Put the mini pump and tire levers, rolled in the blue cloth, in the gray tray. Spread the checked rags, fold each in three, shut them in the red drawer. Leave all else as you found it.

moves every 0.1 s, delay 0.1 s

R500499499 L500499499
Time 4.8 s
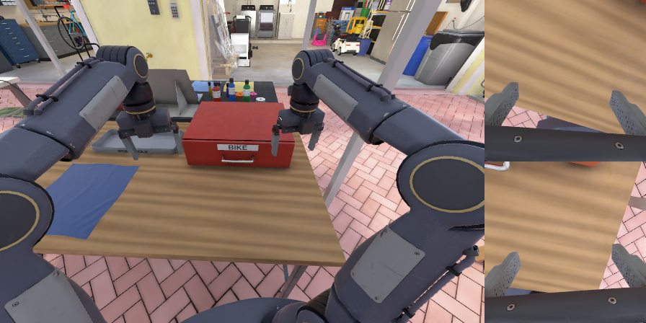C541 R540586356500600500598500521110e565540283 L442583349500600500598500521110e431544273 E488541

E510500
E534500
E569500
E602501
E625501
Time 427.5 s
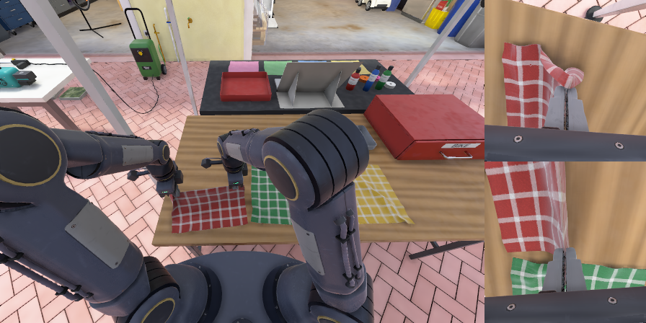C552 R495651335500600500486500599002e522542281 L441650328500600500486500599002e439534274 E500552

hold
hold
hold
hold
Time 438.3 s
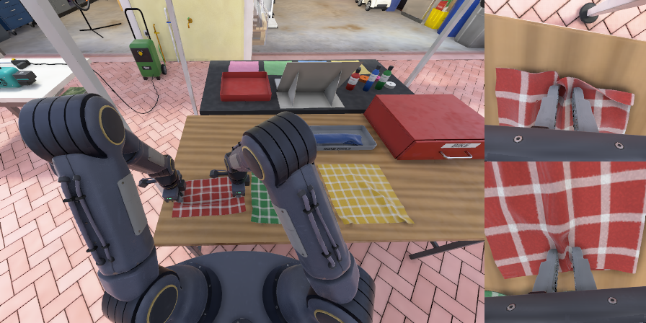C552 R498673340499600502493498600012e515553295 L437674335500600502492498600012e442545298 E500552

L500503498500500500500
hold
R501503498499500499496 L500502498500500500497
hold
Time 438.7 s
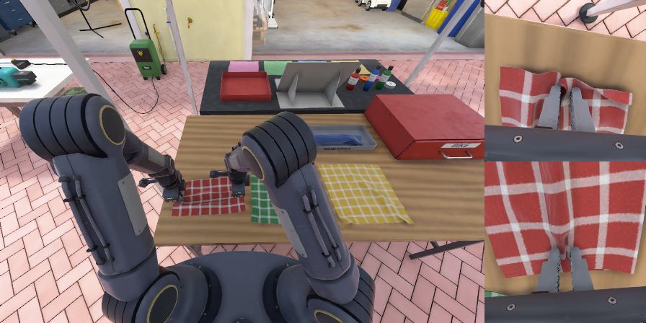C552 R497673340499600503493497600008e515552294 L437674335500600502492498600008e442545299 E500552

R501503499500500500500 L501503498
hold
R501503498500500500497 L500503498499500500497
hold
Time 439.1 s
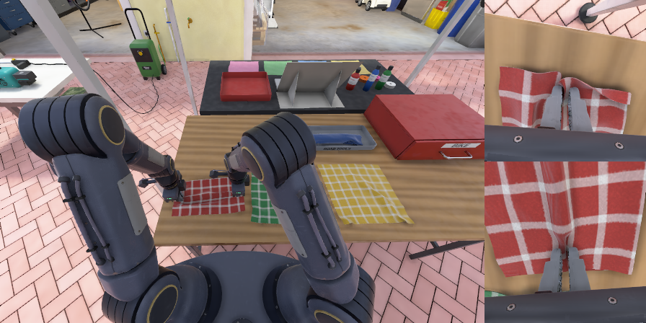C552 R497673340500600503492497600008e515553294 L437674335500600502492498600008e442545298 E500552

R501503498499500500504 L500503498500500500504
hold
R501503498500500500495 L500503498500500501495
hold
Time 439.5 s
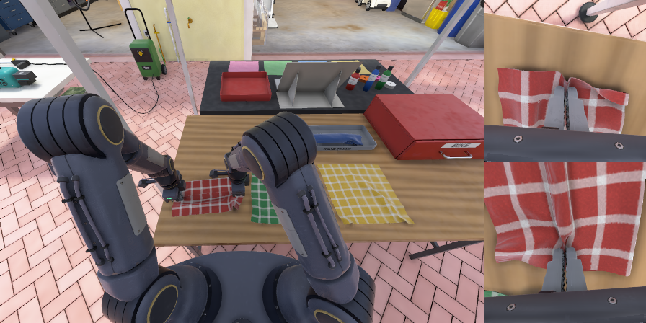C552 R497673340500600502492498600003e515553295 L437674335501600502491498600003e441545298 E500552

hold
L500502498499500500500
hold
L501503499
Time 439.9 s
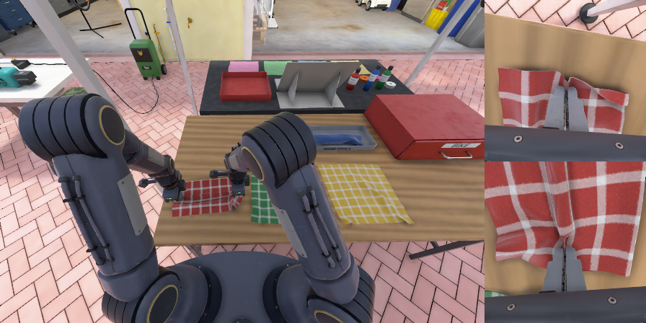C552 R497673340500600503492497600002e515552294 L437674335501600502491498600002e442545298 E500552

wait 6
R502501499 L500500499
R502498499499500500500 L500497499
R502493500 L500493499
R502489501499500499500 L500488500501501501500
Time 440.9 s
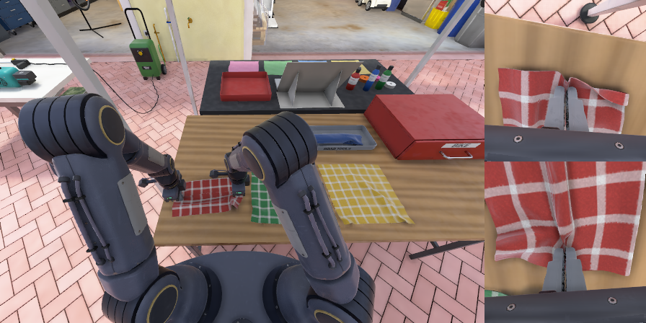C552 R498673340500600502492498600002e516552294 L437673335500600501491499600002e442545298 E500552

R501485502 L499484502
R500483503 L499482504
R500480505 L500480505
R500479506 L500478506
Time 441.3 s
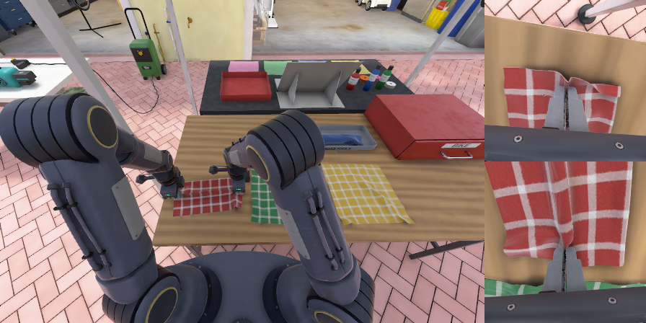C552 R498668341501600501492499600002e517550292 L436668336500600502492498600002e442542293 E500552

R500478508 L500478508
R500480509 L500480509
R500480511 L500481510
R500482511 L500482511
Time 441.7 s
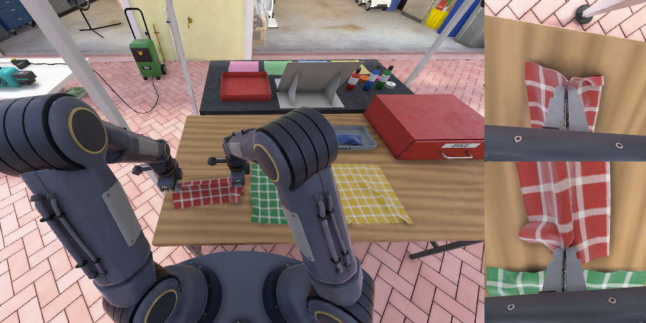C552 R498659344501600501492499600002e520548290 L436659339500600502492498600002e442540288 E500552

R500482512 L499482513
R500484513 L499483513
R500488511e499502502 L499487511
R500492508e498502502 L500491508
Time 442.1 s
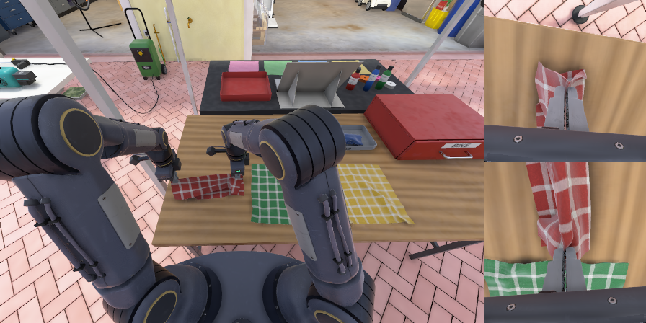C552 R497652350501600501492499600002e522547291 L436652345500600502492498600002e442539287 E500552

R499495504e498501501 L500496504
hold
hold
R501500499
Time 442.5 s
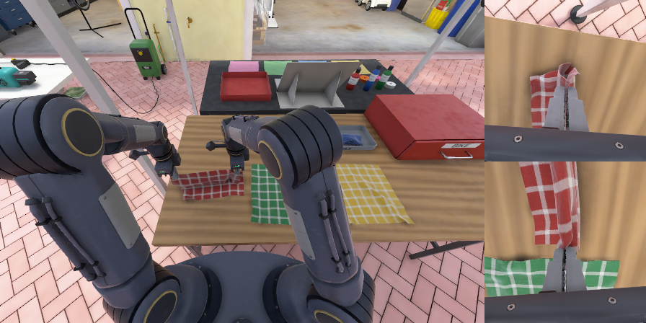C552 R497650352501600501492499600002e521547291 L436650347500600502492498600002e442539287 E500552

hold
hold
hold
R501500499
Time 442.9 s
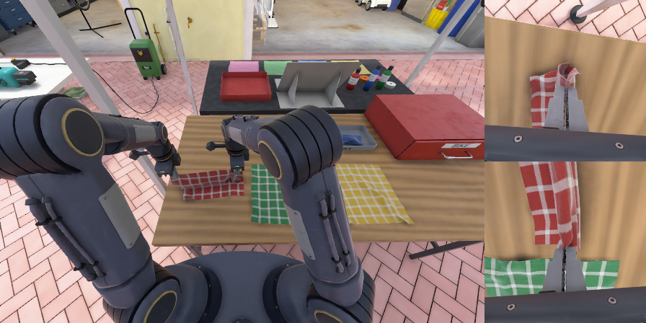C552 R497650352501600501492499600002e521547291 L436650347500600502492498600002e442539287 E500552

hold
hold
hold
hold
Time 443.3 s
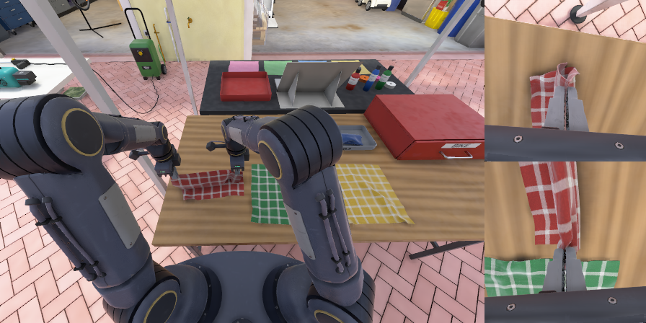C552 R497650352501600501492499600002e521547291 L436650347500600502492498600002e442539287 E500552

hold
hold
hold
hold
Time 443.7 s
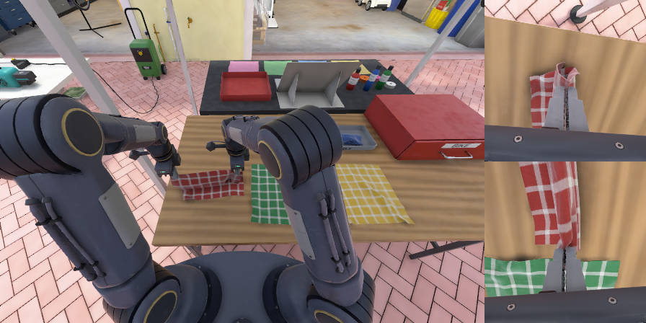C552 R497650352501600501492499600002e521547291 L436650347500600502492498600002e442539287 E500552

hold
hold
hold
R501495499 L501494498500500501500
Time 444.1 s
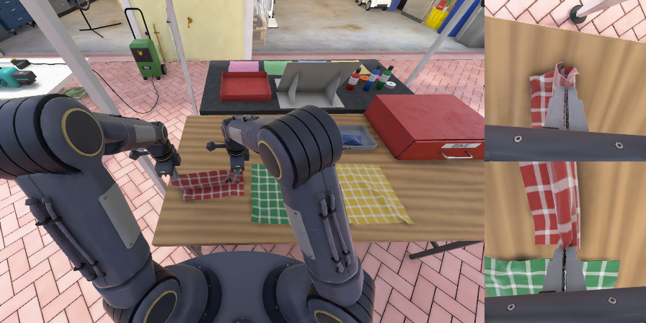C552 R497650352501600501492499600002e521547291 L436650347500600502492498600002e442539287 E500552

R501490498500500498500 L501489497499500502500
R502483496500499497500 L501484496499500503500
R502480495500499496500 L500481495499500504500
R502479493500500496500 L500479494500500504500
